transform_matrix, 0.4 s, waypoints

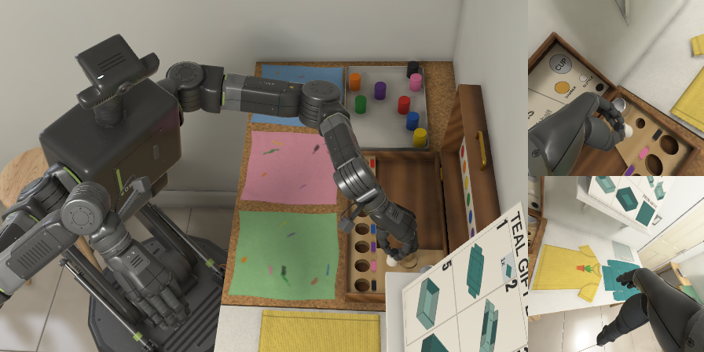R 477 -257 362, 0 0 -100, 100 0 0, 96, tips 15 -12 123, 21 106 124, 4 106 125, -13 107 122, -28 104 102. L 680 214 113, -1 0 -100, -97 -25 1, 9, tips 16 -33 124, 24 -56 125, 6 -58 124, -10 -43 56, -22 -42 51. Base. Camera 1087 -566 1433, -46 45 -77, 77 64 -8
right matrix: 0.000 1.000 -0.002 0.477 1.000 0.000 0.001 -0.257 0.001 -0.002 -1.000 0.362; gripper: 0.096; thumb: 0.015 -0.012 0.123; index: 0.021 0.106 0.124; middle: 0.004 0.106 0.125; ring: -0.013 0.107 0.122; little: -0.028 0.104 0.102
left matrix: 0.251 -0.968 -0.009 0.680 -0.968 -0.251 -0.002 0.214 -0.001 0.009 -1.000 0.113; gripper: 0.009; thumb: 0.016 -0.033 0.124; index: 0.024 -0.056 0.125; middle: 0.006 -0.058 0.124; ring: -0.010 -0.043 0.056; little: -0.022 -0.042 0.051
base: 0.000 0.000 0.000

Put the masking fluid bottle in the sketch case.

right matrix: 0.000 1.000 -0.003 0.477 1.000 0.000 0.001 -0.257 0.001 -0.003 -1.000 0.361
left matrix: 0.256 -0.967 0.000 0.702 -0.967 -0.256 0.002 0.194 -0.002 -0.001 -1.000 0.078; gripper: 0.000; thumb: 0.017 -0.050 0.119; index: 0.022 -0.049 0.123; middle: 0.005 -0.049 0.120; ring: -0.011 -0.043 0.056; little: -0.021 -0.041 0.052
